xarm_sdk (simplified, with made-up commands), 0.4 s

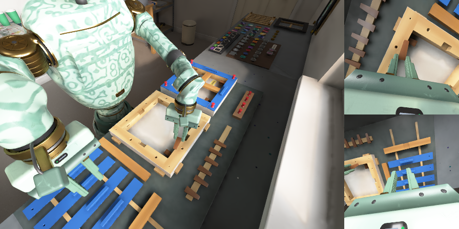R 528 -361 234, 21 -1 -98, 0 -100 1, 26. L 571 -77 79, 7 -25 -97, -97 -25 0, 19. Base. Camera 720 -350 562, -36 54 -76, 82 57 1
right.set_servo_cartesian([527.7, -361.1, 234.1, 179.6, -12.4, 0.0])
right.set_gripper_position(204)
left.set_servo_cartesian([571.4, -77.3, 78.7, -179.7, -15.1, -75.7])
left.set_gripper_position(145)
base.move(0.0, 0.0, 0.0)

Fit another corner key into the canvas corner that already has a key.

right.set_servo_cartesian([527.8, -361.1, 234.1, 179.6, -12.4, 0.0])
left.set_servo_cartesian([550.6, -103.0, 74.7, -179.8, -15.1, -89.6])
left.set_gripper_position(0)
base.move(-0.1, 0.0, 0.0)
